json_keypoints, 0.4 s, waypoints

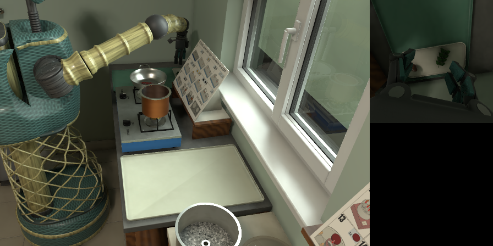R 878 158 139, -1 3 -100, 64 77 2, 80. Base. Camera -42 -1590 1006, 40 72 -57, 89 -46 5
{"arm": {"points": [878.9, 153.9, 259.0, 846.2, 119.4, 138.1, 910.3, 195.8, 140.1]}, "base": [0.0, 0.0, 0.000]}

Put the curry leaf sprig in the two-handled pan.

{"arm": {"points": [919.6, 186.9, 187.4, 886.7, 150.9, 67.0, 952.9, 225.5, 67.9]}}
